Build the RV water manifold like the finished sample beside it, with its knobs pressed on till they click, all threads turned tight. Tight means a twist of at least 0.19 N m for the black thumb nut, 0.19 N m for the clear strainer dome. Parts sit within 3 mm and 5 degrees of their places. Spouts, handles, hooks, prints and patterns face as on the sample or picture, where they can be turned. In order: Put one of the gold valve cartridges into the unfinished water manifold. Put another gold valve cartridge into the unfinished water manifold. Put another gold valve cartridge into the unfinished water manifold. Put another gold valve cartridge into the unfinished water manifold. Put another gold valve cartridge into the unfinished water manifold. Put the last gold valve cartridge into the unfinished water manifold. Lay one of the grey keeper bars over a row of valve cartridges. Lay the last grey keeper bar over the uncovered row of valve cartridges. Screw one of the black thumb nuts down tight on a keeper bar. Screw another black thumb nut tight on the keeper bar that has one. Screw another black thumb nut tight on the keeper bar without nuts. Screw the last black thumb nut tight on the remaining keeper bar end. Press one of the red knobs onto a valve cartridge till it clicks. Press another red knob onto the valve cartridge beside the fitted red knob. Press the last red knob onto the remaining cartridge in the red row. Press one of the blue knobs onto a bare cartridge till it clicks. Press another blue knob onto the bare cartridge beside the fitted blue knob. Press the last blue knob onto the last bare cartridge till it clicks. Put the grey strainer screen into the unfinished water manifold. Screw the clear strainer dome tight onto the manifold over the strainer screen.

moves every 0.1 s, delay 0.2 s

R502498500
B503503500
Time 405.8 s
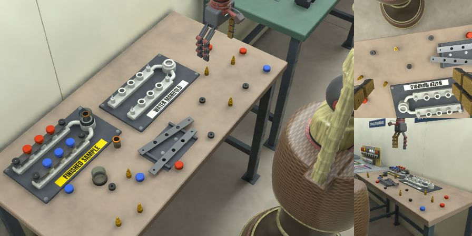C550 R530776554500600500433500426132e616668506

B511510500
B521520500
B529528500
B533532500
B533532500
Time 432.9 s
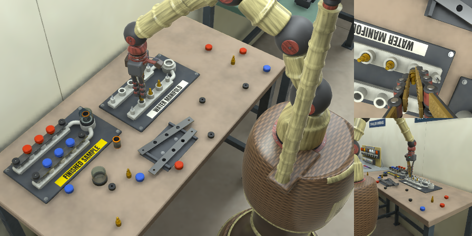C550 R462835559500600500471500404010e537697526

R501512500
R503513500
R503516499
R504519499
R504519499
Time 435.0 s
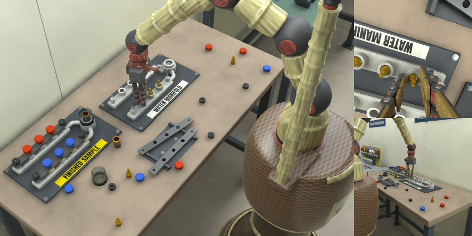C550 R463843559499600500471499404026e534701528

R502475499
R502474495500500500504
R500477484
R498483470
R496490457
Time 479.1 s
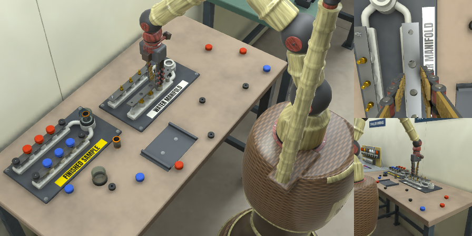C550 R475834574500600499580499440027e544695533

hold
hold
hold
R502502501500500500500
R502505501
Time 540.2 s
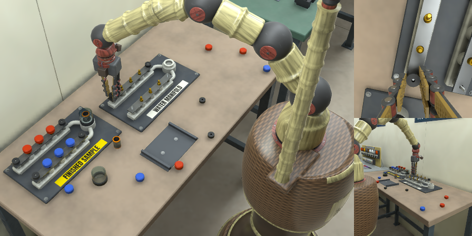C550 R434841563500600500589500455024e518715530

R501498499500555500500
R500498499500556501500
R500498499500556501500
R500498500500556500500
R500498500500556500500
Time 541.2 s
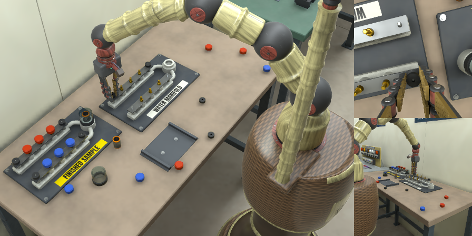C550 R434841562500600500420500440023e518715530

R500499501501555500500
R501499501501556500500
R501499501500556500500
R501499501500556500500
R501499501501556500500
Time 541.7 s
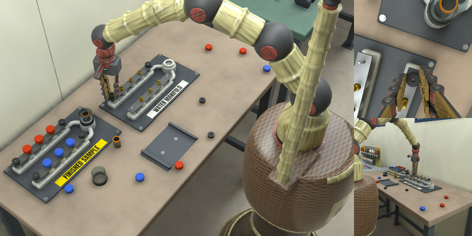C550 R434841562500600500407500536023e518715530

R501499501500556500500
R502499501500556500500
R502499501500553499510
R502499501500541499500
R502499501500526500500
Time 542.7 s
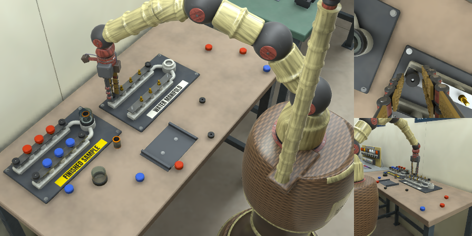C550 R434841563500600500516500599034e518715530

hold
hold
hold
R501498500500477501500
R501498500500454501500
R502498500500445500500
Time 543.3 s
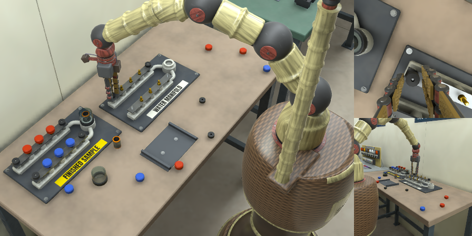C550 R434841563500600500516500599034e518715530

R502498500500445500500
R502498500500444500500
R502498500500444500500
R502498499500444500500
R501498500500444500500
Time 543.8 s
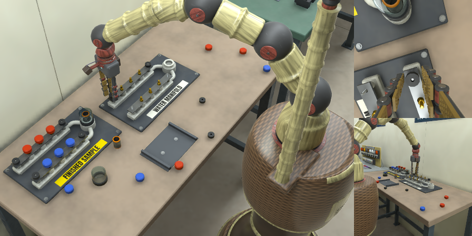C550 R434841563500600500430500572034e518715530

R501497500500444500500
R501498500500444500500
R502498500500445501500
R502498500499445500500
R502497500500444500500
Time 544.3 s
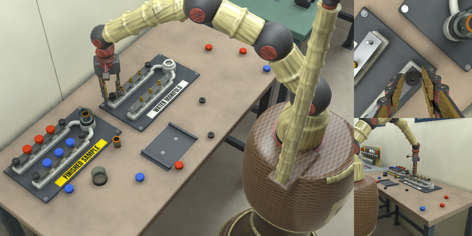C550 R434841563500600500402500478034e518715530

R501498500500444500500
R501498500500444500500
R502498500500444500500
R502498500500444500500
R502498500500444500500
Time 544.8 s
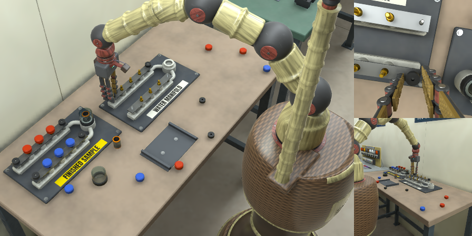C550 R434841563500600500467500405034e518715530

R501498500500444500500
R501498500500445501500
R501498500500445501500
R502498500500444500500
R502498500500444500500
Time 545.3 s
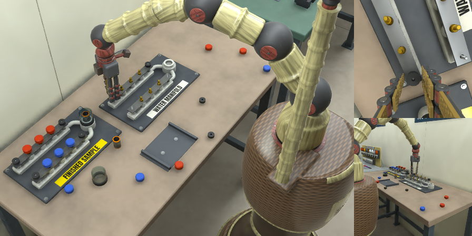C550 R433841563500600500563500423034e519715530

R502498500500444500500
R502498500500444500500
R502498500500444500500
R501498500500444500500
R501498500500447500466
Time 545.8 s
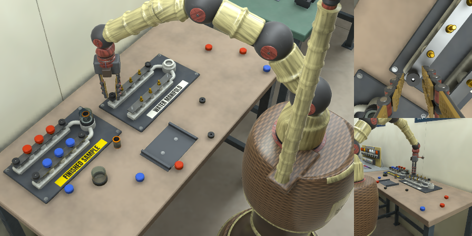C550 R434841563500600500599500514034e519715530

R502498500500459500500
R502498500500474501500
R502497500500488501500
R502498500500496500500
R502498500
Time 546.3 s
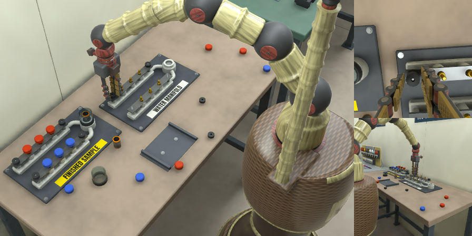C550 R434841563500600500559500581029e519715530

hold
hold
hold
R502498500500523500500
R502498500500546500500
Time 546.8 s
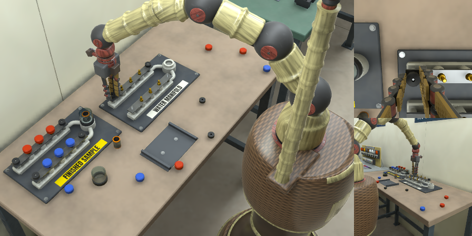C550 R433841563500600500556500583024e519715530

R502498500500555500500
R502498500500555500500
R502498499500556500500
R502498499500556500500
R502498499500556500500
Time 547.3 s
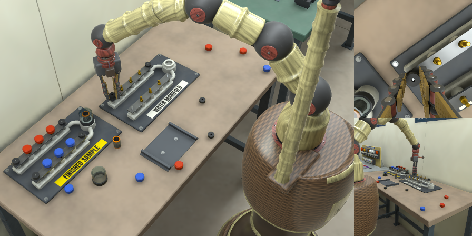C550 R434841563500600500597500526024e519715530

R501498499500556500500
R501498499500556500500
R501498499500556500500
R501498499500556501500
R501498499500556501500
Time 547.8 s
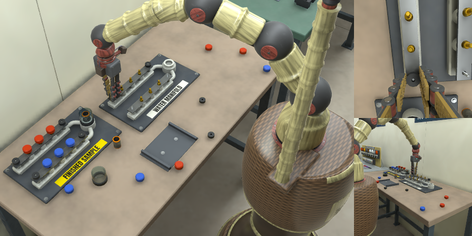C550 R434841563500600500572500431024e519715530

R500498500500556500500
R500498500500556500500
R500498500500556501500
R500498500500556501500
R500498500500556501500
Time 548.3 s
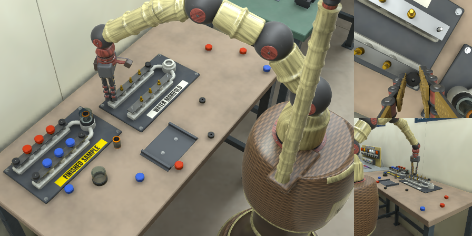C550 R434841563501600500479500402024e518716530

R500498500501556500500
R500498500501556500500
R500498501501556500500
R501498501500556500500
R501498501501556500500
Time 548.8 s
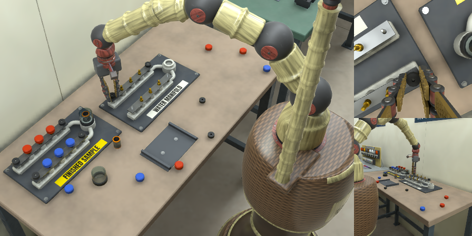C550 R434841562500600500406500467024e518716530

R501498501501556500500
R501498501500556500500
R501498501500556500500
R501498501501556500500
R502498501501556500500
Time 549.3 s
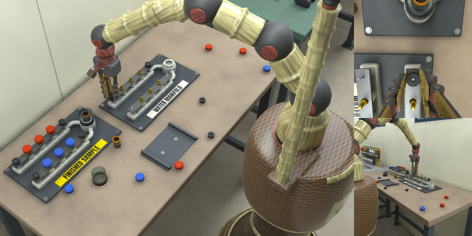C550 R434841562500600500423500563024e519716530

R502498501500553500510
R502498501500541500500
R502498500501526500500
R502498500501512500500
R502498500500504500500
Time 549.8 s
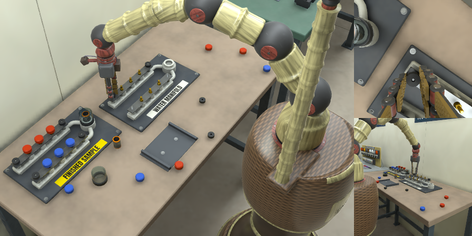C550 R434841563500600500505500600024e519715530

hold
hold
hold
hold
hold
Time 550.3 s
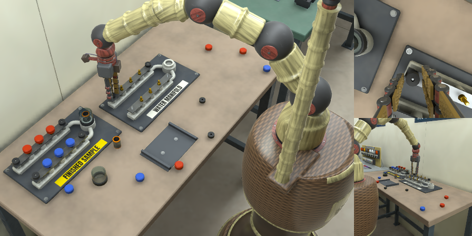C550 R434841563500600500516500599034e519715530

R502498500500477500500
R502498500500455500500
R501498500500445500500
R501498500500444501500
R502498500500444501500
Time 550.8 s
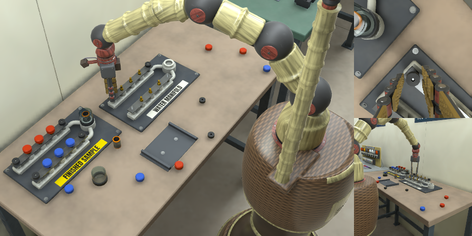C550 R434841563500600500475500597034e519716530

R502498500500444500500
R502498500500444500500
R501498500500444500500
R502498500500445500500
R502497500500444500500
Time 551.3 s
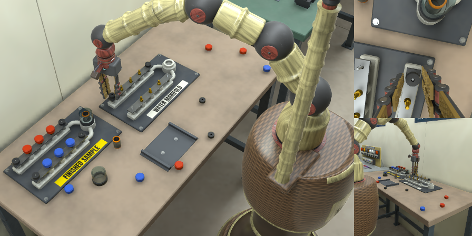C550 R434841563500600500404500529034e519715530

R502498500500444500500
R501498500500444500500
R501498500500444500500
R501498500500444500500
R502498500500445500500
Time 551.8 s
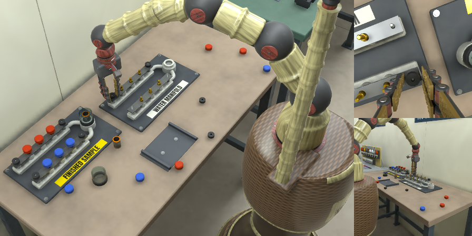C550 R434841563500600500425500433034e519715530

R502498500500445500500
R502497500500444500500
R502498500500444500500
R501498500500444500500
R501498500499444500500
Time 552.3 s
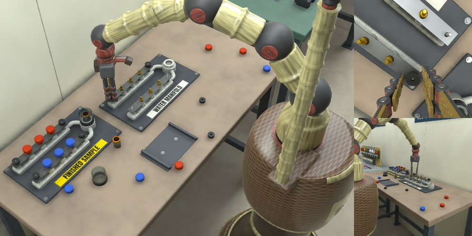C550 R434841563500600500517500402034e519715530

R501498500499444500500
R502498501500444501500
R502498500500444501500
R502497500500445500500
R501498500500445500500
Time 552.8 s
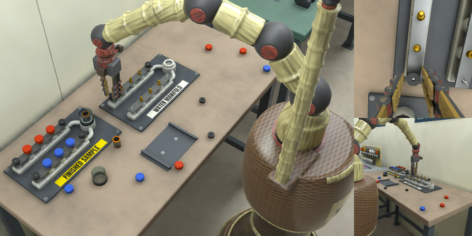C550 R434841563500600500593500463034e519716530

R501498500500444500500
R502498500500444501500
R502498500500447501466
R502498500500459500500
R501498500500473500500
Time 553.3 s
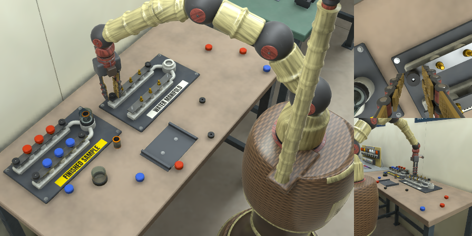C550 R434841563500600500580500559034e519715530

R501498500500487500500
Re494500502
hold
hold
hold
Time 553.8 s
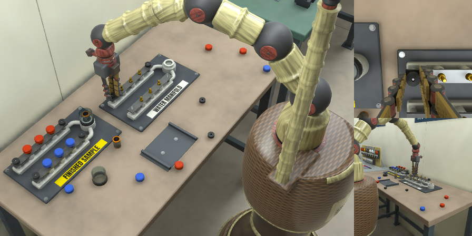C550 R433841563500600500556500583025e518715530

hold
hold
hold
R503497500
hold
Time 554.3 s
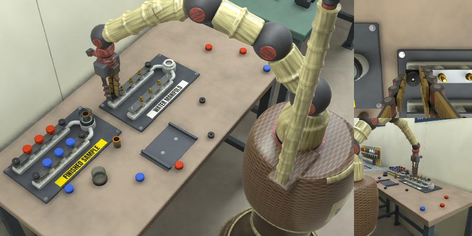C550 R433841563500600500556500583024e518715530

hold
R503497500500523500500
R503497500500545500500
R503497500500555500500
R503497500500556500500
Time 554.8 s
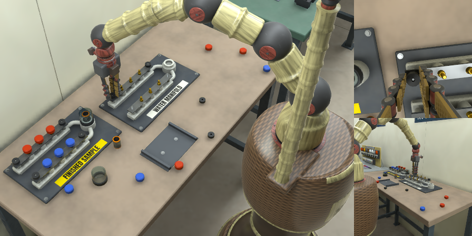C550 R434841563500600500572500569024e519715530

R502497499500557500500
R502497499500557500500
R502497499500557500500
R502497499500556500500
R502497499500556500500
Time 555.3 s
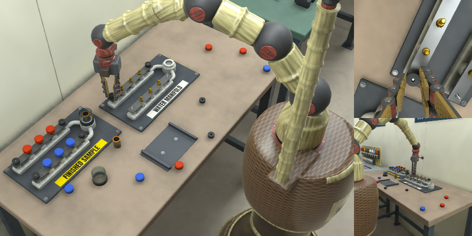C550 R434841563500600500597500475024e519715530

R502497499500556500500
R501497499500556500500
R501497500500556500500
R501497500500556500500
R501497500500556500500
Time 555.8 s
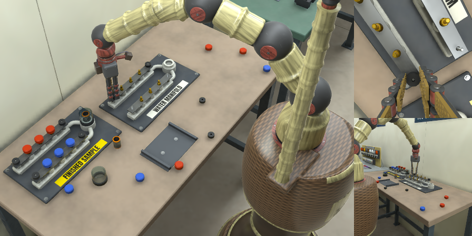C550 R434841563500600500529500404024e519715530

R501497500500556500500
R501497500500556500500
R501497500500556500500
R501497500500556500500
R501497501500556500500
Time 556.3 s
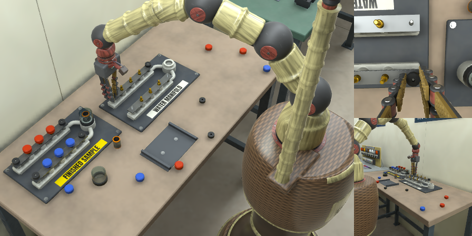C550 R434841562500600500434500425024e519715530

R501497501500556500500
R501497501500556500500
R501497501500556500500
R501497501500555500500
R502498501500555500500
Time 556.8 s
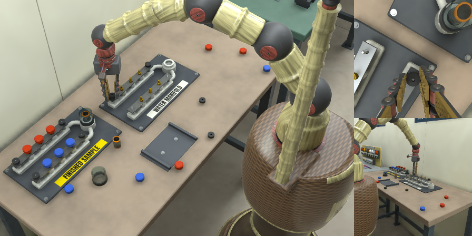C550 R434841562500600500402500517024e519715530

R502498501500556500500
R502498501500556499500
R502498501500556499500
R502498501500554500510
R503498501500541500500
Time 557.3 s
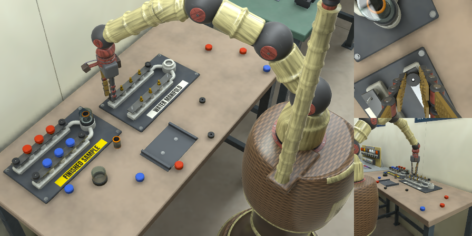C550 R434841562499600500463500593024e519715530

R503498501500526500500
R503497500500513499500
hold
R502499500500500500500
hold
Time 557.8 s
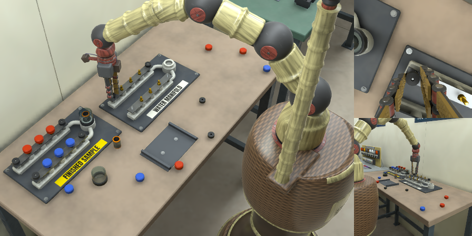C550 R434840563500600500516500599031e519715530

hold
hold
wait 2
R502498500500477500500
R502498500500455500500
R501497500500445500500
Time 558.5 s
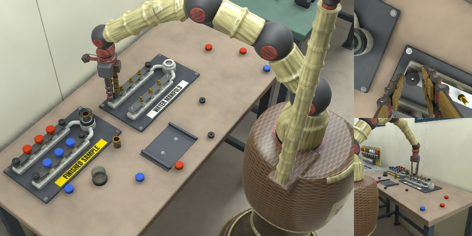C550 R434841563500600500516500599034e519715530

R501497500500444500500
R501498500500444500500
R502498500500444500500
R502498500499444500500
R502498500499444500500
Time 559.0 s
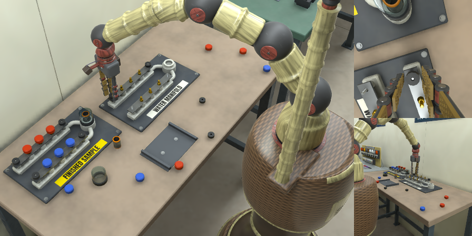C550 R434841563500600500430500572034e519715530

R502498500500445500500
R501498500500445501500
R501498500500444501500
R502498500500444500500
R502498500500444500500
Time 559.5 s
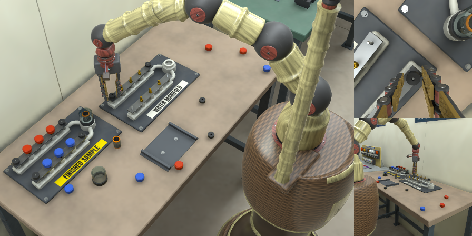C550 R434841563500600500402500479034e519715530

R502498500500444500500
R502498500500444500500
R502498500500444500500
R501498500500444500500
R501498500500444500500
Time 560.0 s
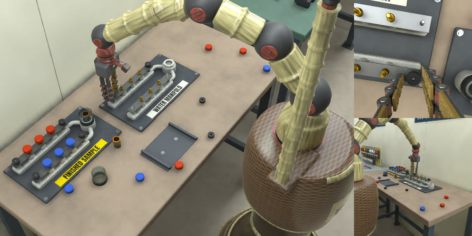C550 R434841563500600500467500405034e519715530

R501498500500445500500
R502498500500445501500
R502498500500444501500
R502497500500444500500
R502498499500444500500
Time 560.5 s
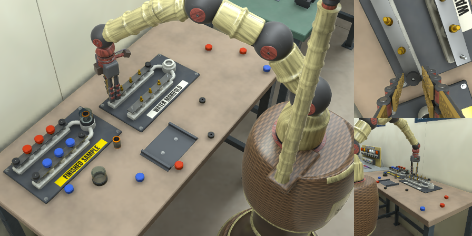C550 R434841563500600500563500422034e519715530

R501498499500444500500
R501498500500444500500
R501498500500444500500
R502498500500444501500
R502498500500447501466
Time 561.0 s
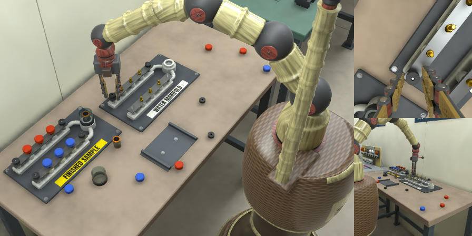C550 R434840563500600500599500514034e519715530

R502498500500460500500
R502498500500474500500
R501498500500487500500
hold
hold
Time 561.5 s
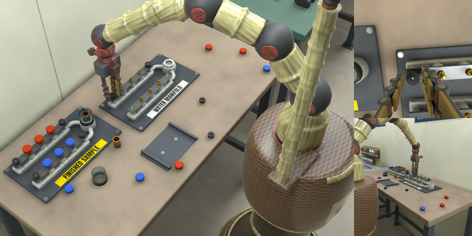C550 R434840563500600500559500581031e519715530

hold
hold
R502498500500523500500
R502498500500545500500
R502498500500555500500
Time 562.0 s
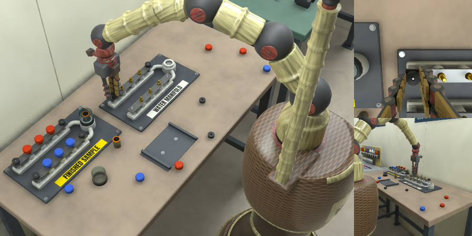C550 R434840563500600500556500583024e519715530

R502498500500556500500
R502498500500556500500
R502498500500556500500
R502498500500556500500
R502498500500556500500
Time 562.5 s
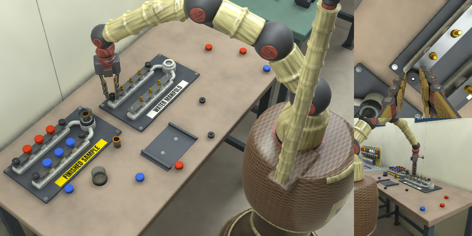C550 R434840563500600500600500505024e519715530

R502498500500556500500
R502498500500556500500
R502498500500556500500
R502498500500556500500
R502498500500557500500
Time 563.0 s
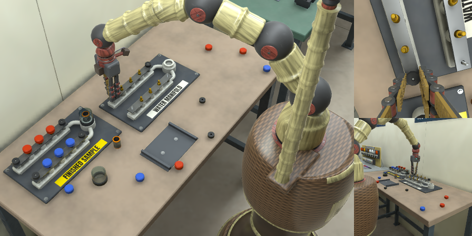C550 R434840563500600500557500418024e519715530

R502498500500557500500
R501498500500556500500
R501498500500556500500
R501498500500556500500
R501498500500556500500
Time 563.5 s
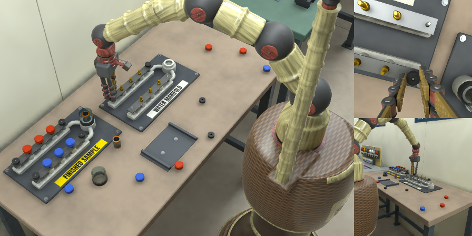C550 R434841563499600500459500409024e519715530

R501498500500556499500
R501498500500556499500
R501498500500556500500
R501498500500556500500
R501499500500556500500
